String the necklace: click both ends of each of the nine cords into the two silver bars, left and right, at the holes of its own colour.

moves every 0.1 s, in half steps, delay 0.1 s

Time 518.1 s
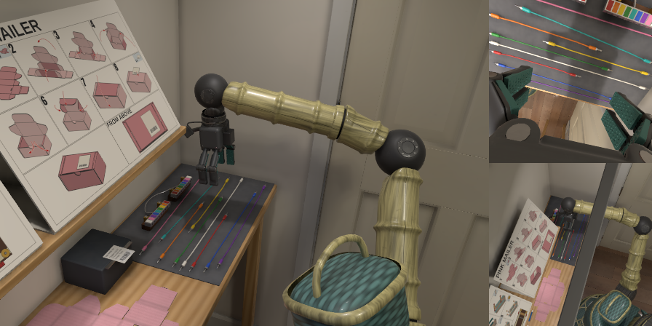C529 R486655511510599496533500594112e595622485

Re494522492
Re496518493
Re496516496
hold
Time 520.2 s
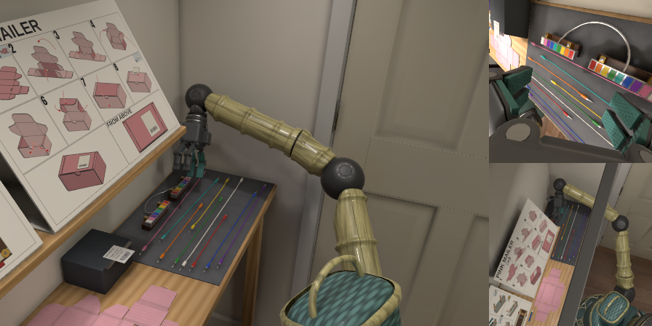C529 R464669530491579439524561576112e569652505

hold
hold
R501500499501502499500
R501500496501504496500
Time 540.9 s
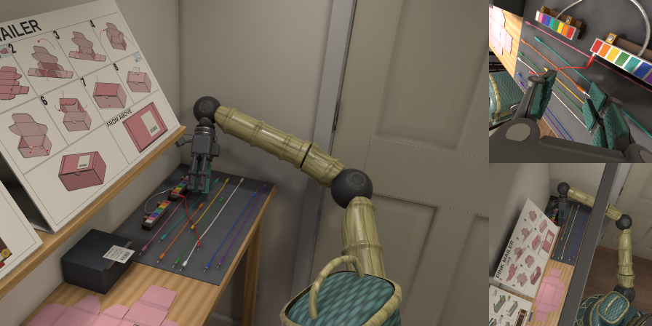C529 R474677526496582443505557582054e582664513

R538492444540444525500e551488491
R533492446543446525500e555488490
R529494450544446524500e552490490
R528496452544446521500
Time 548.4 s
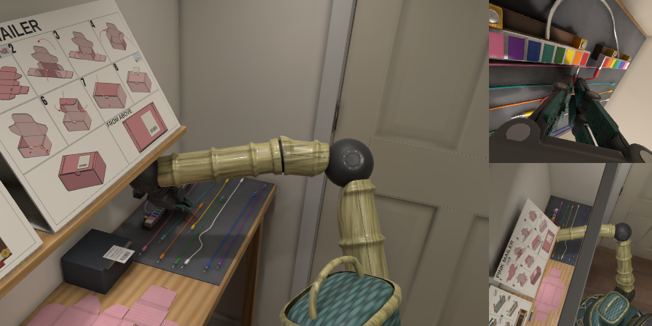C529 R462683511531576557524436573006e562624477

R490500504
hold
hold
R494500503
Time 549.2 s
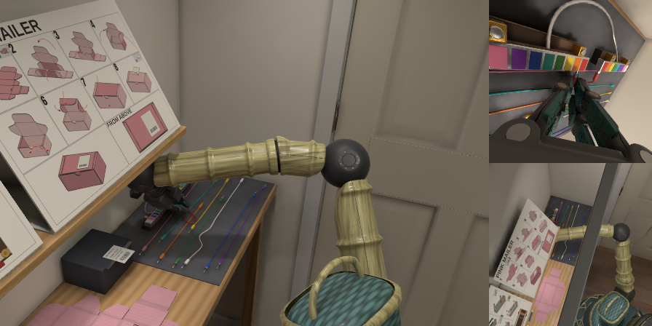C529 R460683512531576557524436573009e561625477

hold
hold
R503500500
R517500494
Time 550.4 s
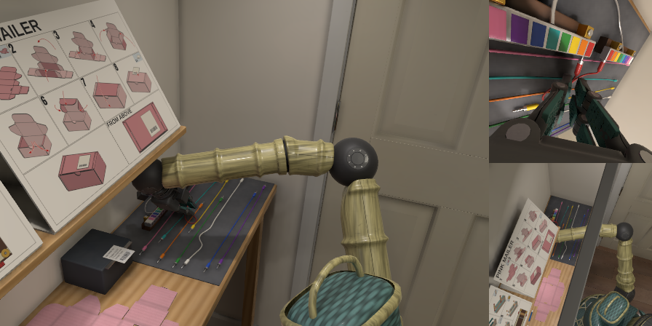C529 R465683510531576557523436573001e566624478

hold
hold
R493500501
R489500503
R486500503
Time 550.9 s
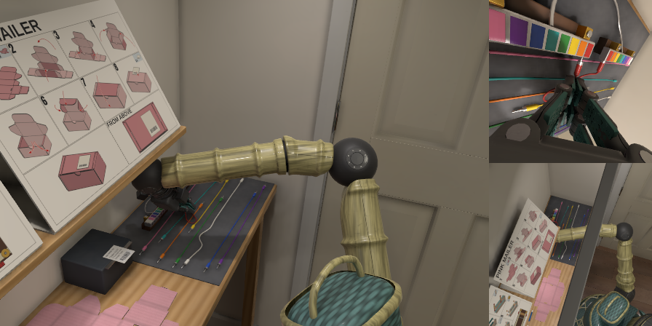C529 R464683510531576557523436573001e565624478

R484498504
R482500504501498501500
R482500504
R487500504
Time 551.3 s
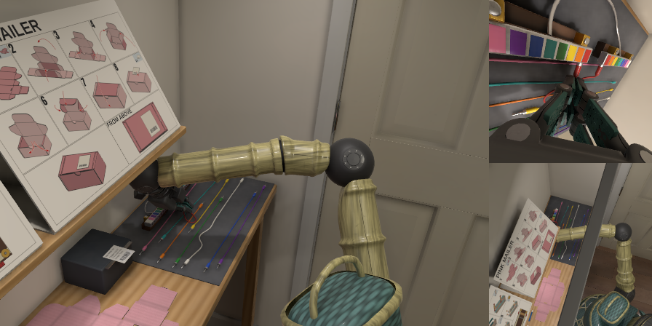C529 R462683511532576556523436573001e563624477

hold
hold
R494502503
R499502501501498501515
R500500500
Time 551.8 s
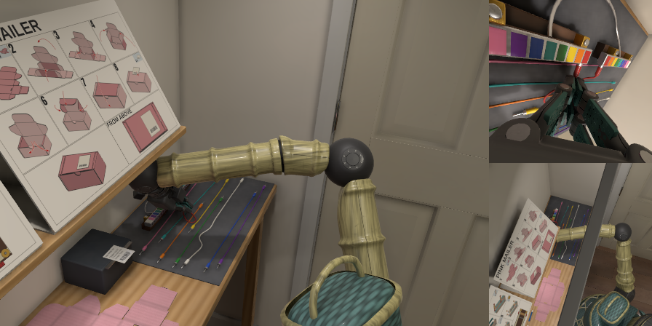C529 R462683511532576557523436573009e563624477

hold
hold
R499498499
R500490494
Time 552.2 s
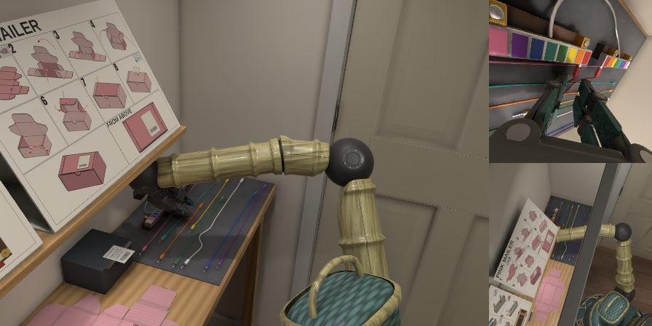C529 R462683511531576557523436573021e563624477

R500478489501500501533e503498497
R500470486
R503474486
R504482490
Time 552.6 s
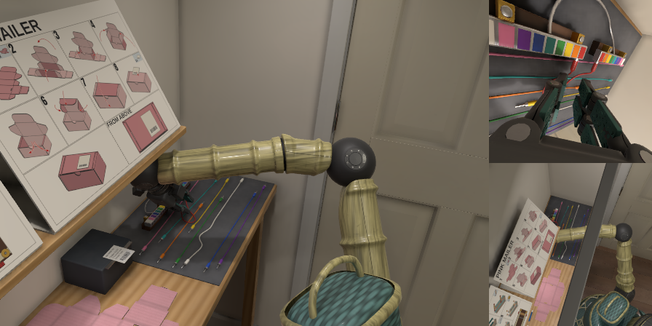C529 R462678508531576557523435573021e564622476

hold
hold
hold
hold
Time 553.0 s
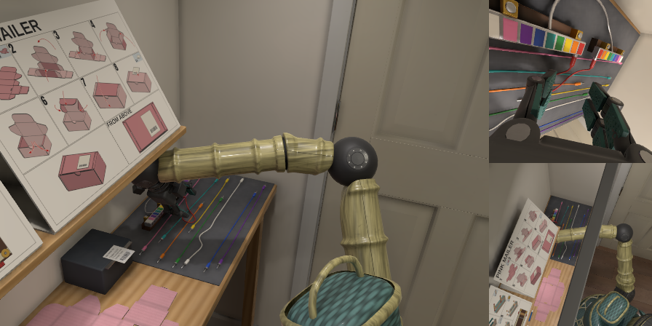C529 R463677508531576557523435573054e564622475

hold
R521502493500506500500
R547504484500514500500
R565504480497532500500e528480477
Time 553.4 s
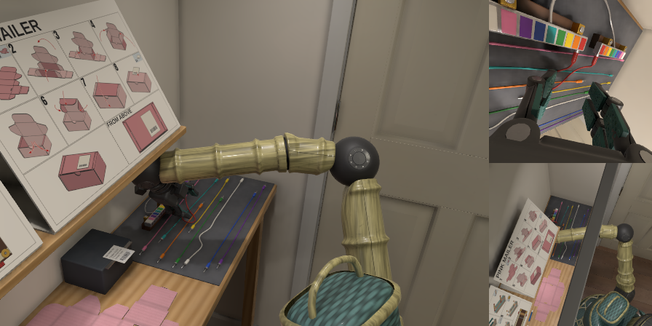C529 R468677506533576556527435571054e568621474

R569504481494552503500e517474463
R556502488486560509500
R540498497479560516500
R526498508476560521500
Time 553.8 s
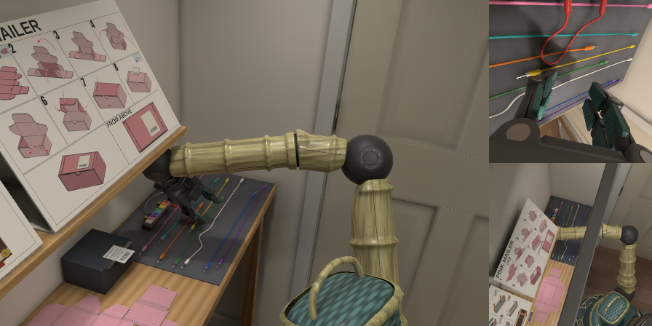C529 R479678504546581536554442562054e571618470

R517496511478558526500e527518529
R510498513480556528500e536520532
R504500516483556531500e543516528
R500496517488556533500e548514519
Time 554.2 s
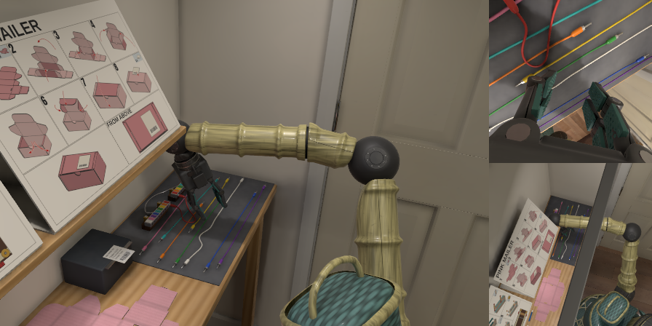C529 R482678506536593504586465538054e577621475

R497496520490556533500e555522526
R490498521495556534500e555522526
R483498526499556533500e550512512
R473496527502558524500e523498497
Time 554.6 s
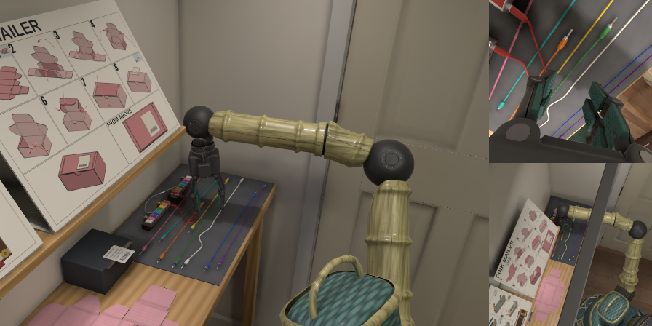C529 R480677512506599488600493493054e590625481

R465498530503560514500e497490489
R459500530501548507500
R462500524501530504500
R476500513501514501500
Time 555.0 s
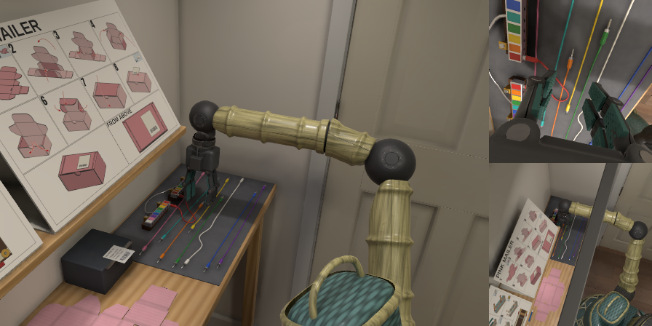C529 R472677518495599488591500459054e586624479

R493498504
hold
R499500499501500499500
R500500497
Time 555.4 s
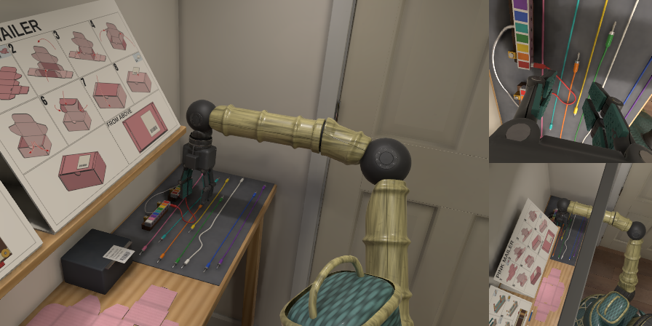C529 R471677519495599489590500457054e585623479

R500500497500500500460
hold
hold
hold
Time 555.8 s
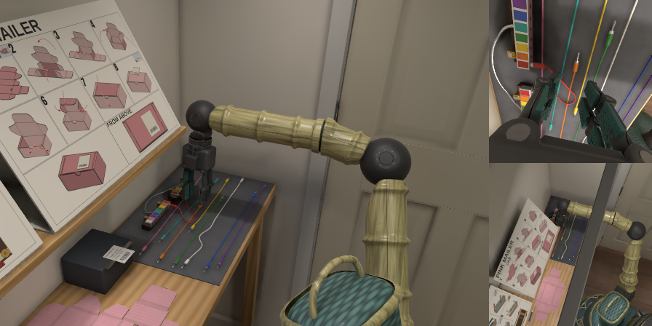C529 R471677519495599489590500457028e585623478

hold
hold
R501500501500498500500
R506512503500490500500
R509526506500482500500
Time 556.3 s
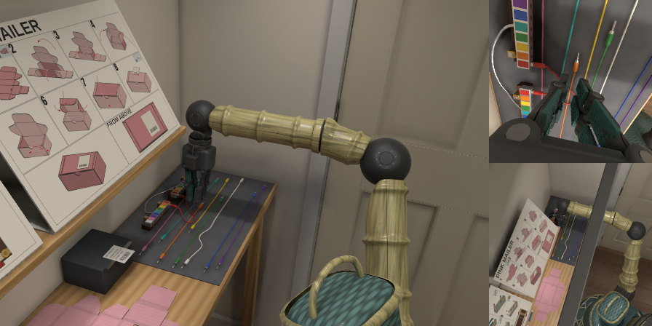C529 R472677519495599489591500459014e586624479

R509534506500482500500
R507534504500488500500e510516518
R503528500e509512514
R500520500
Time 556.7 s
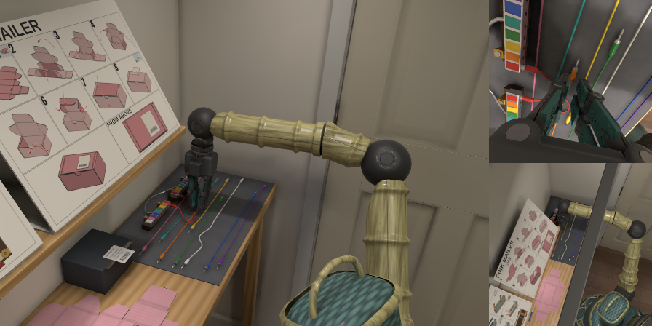C529 R473684520496599488595500468014e587626482

R507508496
R517502494
R523500494
R521500493
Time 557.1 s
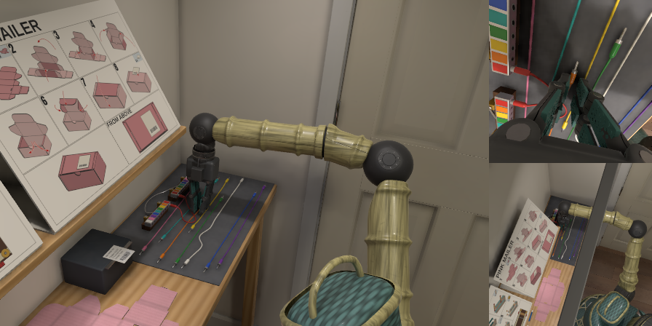C529 R475687519496599488595500469014e589627483

R521500493
R517502494
R499502499
R480502506
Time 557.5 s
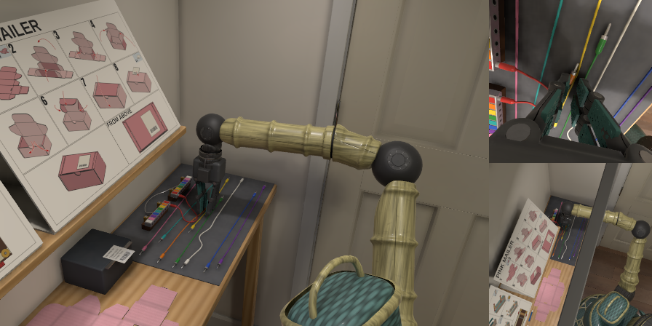C529 R479686518496599489595500469014e594626482

R472502509e472504509
R475500506e476506507
R484502504
R493506501
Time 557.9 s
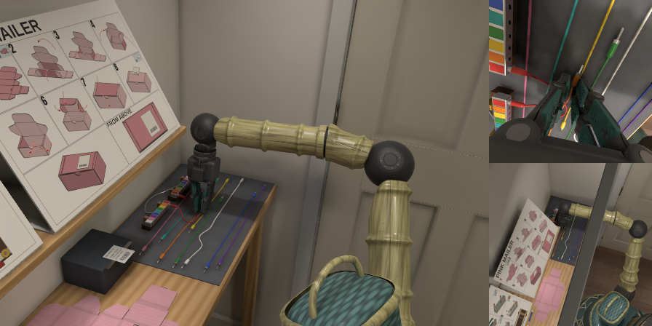C529 R475687519497599488595500469014e589627483

R500506500
R500508500501500501486
hold
hold
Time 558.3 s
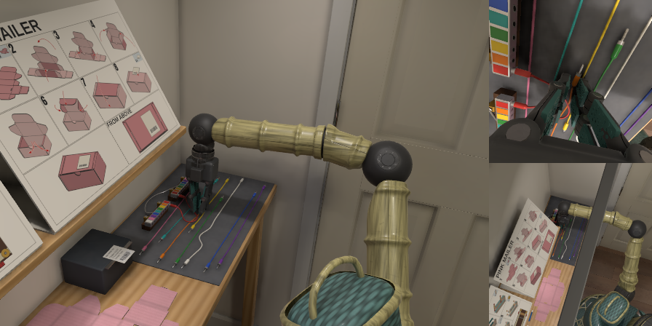C529 R474687519496599489595500469007e588627483

hold
hold
hold
R500486500500492503500
R500468500500482508500
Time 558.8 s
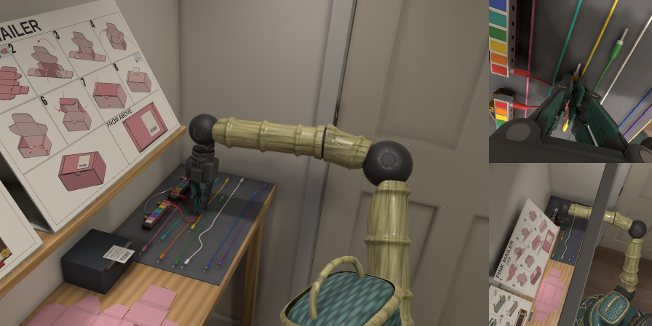C529 R474687519497599489595500468006e588627483

R506462500503464517500
R509470503504446524500e550534535
R510482507500438528500e553550549
R507490510496438527500e543558550
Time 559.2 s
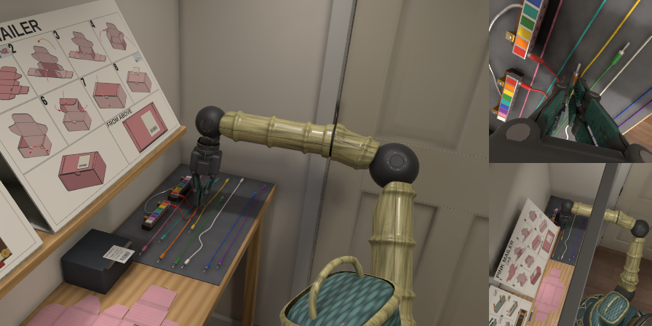C529 R475680520486598488599514501006e598633489

R506492511493438527500
R503496514490438527500
R503498517486438526500
R499500518485438524500
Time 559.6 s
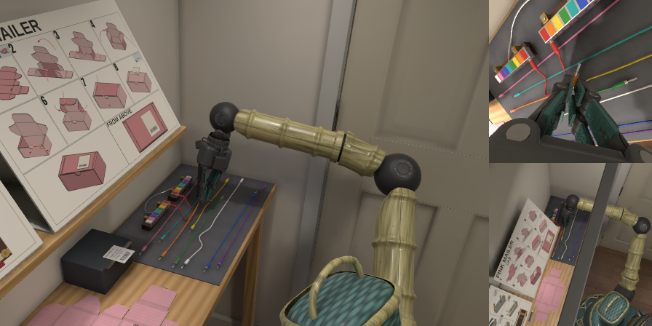C529 R476679523475593473583534543006e602646500

R495504520483438523500e471558550
R493508521480438520500e454556547
R487512521478438517500e433548540
R482512519476440513500e417542533
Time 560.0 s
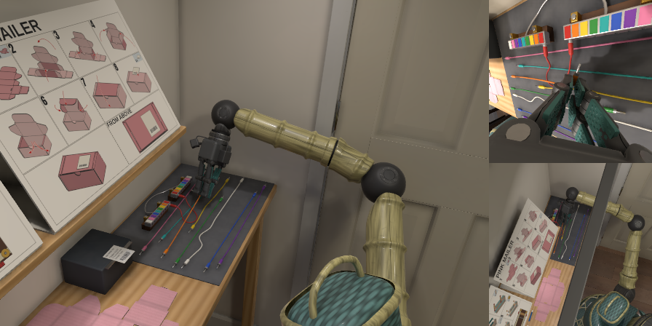C529 R476680527477585453554551567006e596655507

R479514516483454509500e421530523
R477516512490472504500e439522513
R479510504496486501500
R480506503
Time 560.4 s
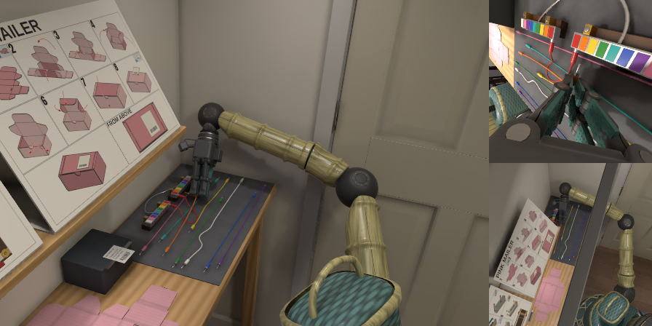C529 R472683531490577436525564573006e581663512

R484500504
R486500503
R487500502
R489500503
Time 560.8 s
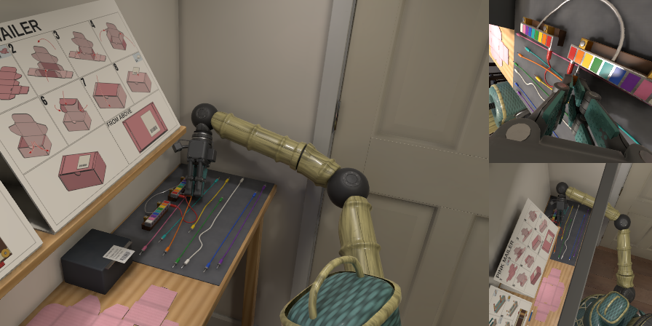C529 R468683532492576436523564573006e576663513

R490500502
hold
hold
hold
R493500501
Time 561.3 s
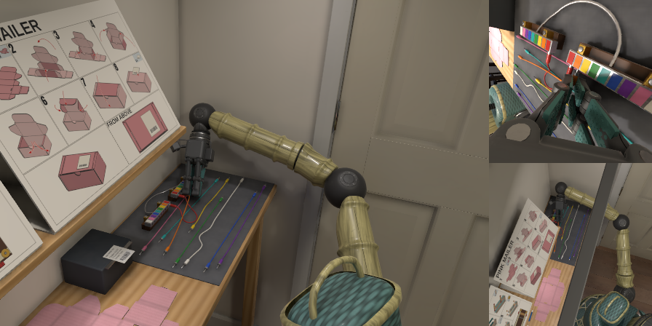C529 R467683532492576436523564573006e575663512

R490500502
R493500501
R497500500500502500510
R497500500500502500506
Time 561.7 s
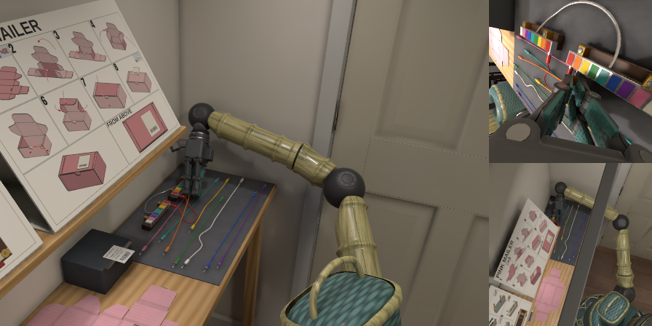C529 R467683532493576435524564573008e574663512

hold
hold
R503498497
R518500493
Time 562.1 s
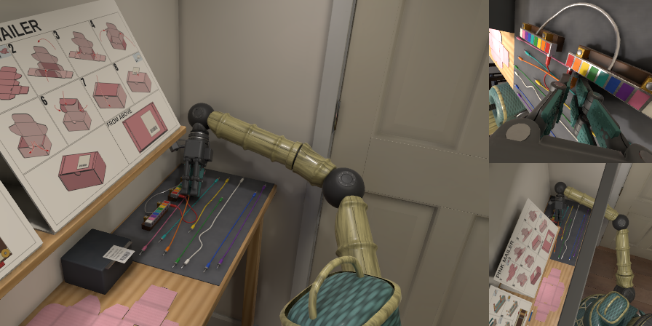C529 R466684532492576435524564573012e574663512

R534500488
R528498491
R510498496
hold
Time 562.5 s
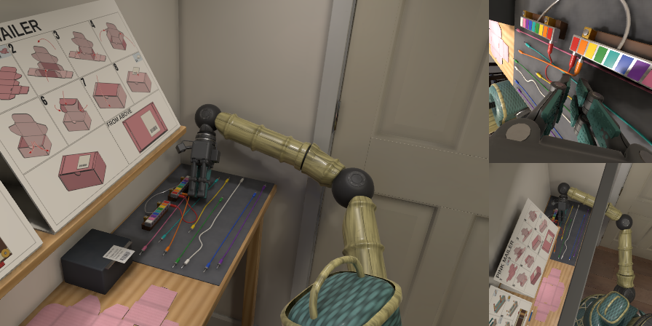C529 R471684531492576436524564573012e580663513

R500498500500500500488
hold
hold
hold
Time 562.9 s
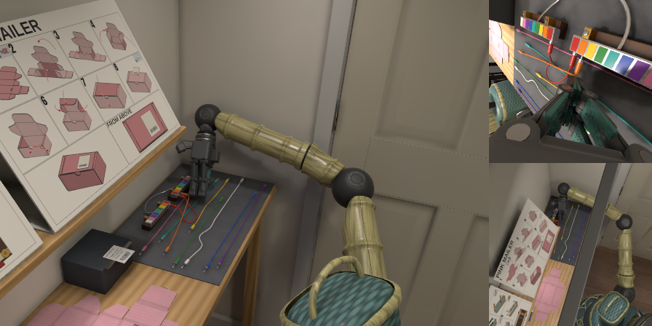C529 R472683531492576436524564573000e580663512

R499500499
R494500500
R489500503
R486500503
R486500503
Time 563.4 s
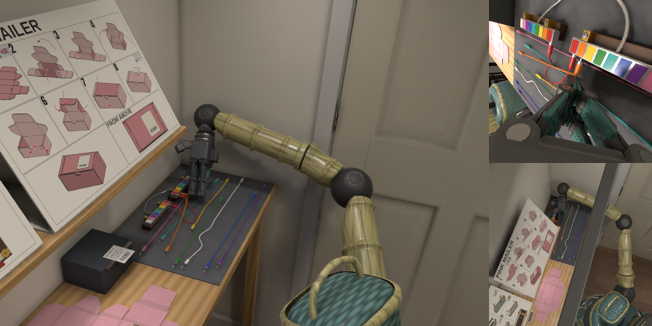C529 R471683531492576436524564573000e579663512

R483500503
R482502504
R483502503
hold
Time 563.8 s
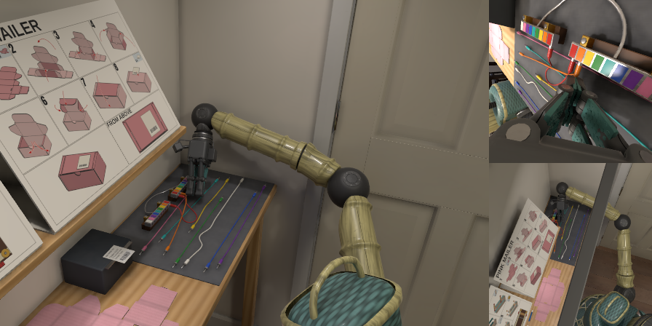C529 R469683532493576435524564573000e576663512

hold
R493502501
R497502500501502504515
R500502500
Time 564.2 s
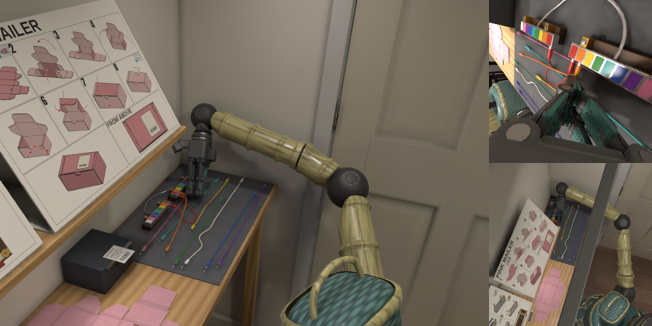C529 R469683532493576435524564573000e576663512

hold
hold
R499496499
R501488499
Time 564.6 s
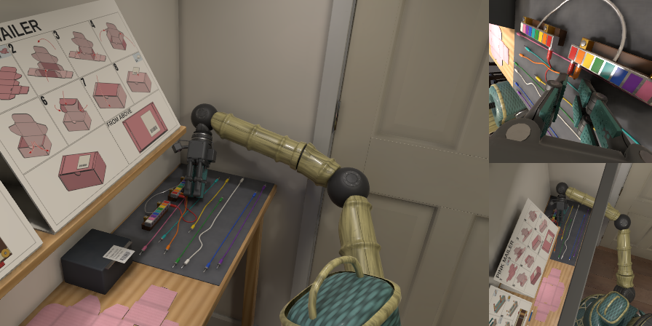C529 R469684532492576436523564573021e577663512

R504476499500500500533
R506468497e499494499
R504468496
R503482497
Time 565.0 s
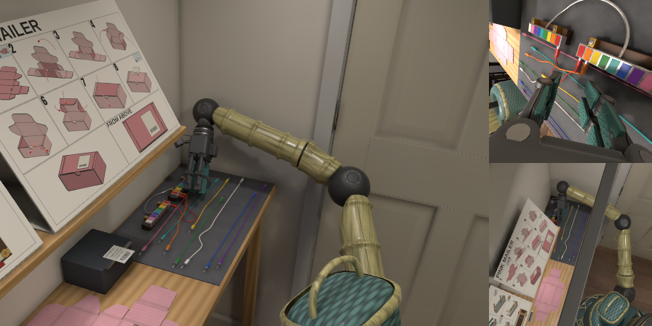C529 R470677531492576436523564573054e577661512

hold
R500500500
hold
hold
hold
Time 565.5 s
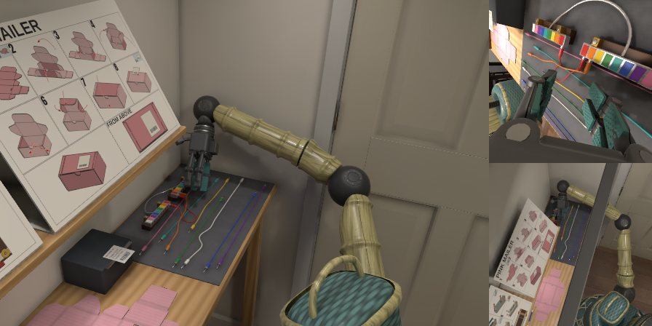C529 R470677531492576436523564573054e577661511

R504492482518496496500
R508484460540490491500
R511472432559480488500
R512476422569470487500
